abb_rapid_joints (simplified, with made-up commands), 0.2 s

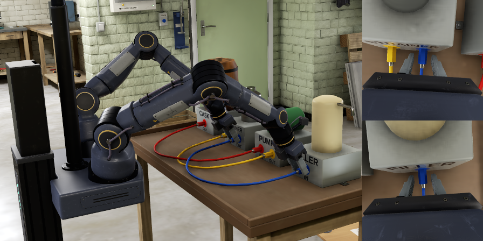R joints 31 51 28 80 119 -31 21, 652 -326 49, 48 3 -88, 4 -100 -1, 40. L joints -3 56 14 85 105 -35 68, 637 98 49, 48 2 -88, 4 -100 0, 40. Torso joints 502. Base. Camera -349 -1688 681, 38 89 -26, 91 -40 -5
T_ROB_R: MoveAbsJ [31.1,50.8,27.8,79.6,119.2,-31.3,21.4], v10, fine, tool0;
T_ROB_R: g_MoveTo 40.3;
T_ROB_L: MoveAbsJ [-3.0,55.6,13.7,85.2,104.8,-35.0,68.0], v10, fine, tool0;
T_ROB_L: g_MoveTo 40.3;
Set_torso [501.6];
Set_base [0.0,0.0,0.0];

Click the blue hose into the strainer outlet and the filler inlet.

T_ROB_R: MoveAbsJ [32.1,47.3,28.8,82.9,120.1,-31.8,21.5], v150, fine, tool0;
T_ROB_L: MoveAbsJ [-3.5,52.3,14.3,88.4,105.4,-36.0,68.7], v150, fine, tool0;
Set_base [0.2,0.0,0.0];
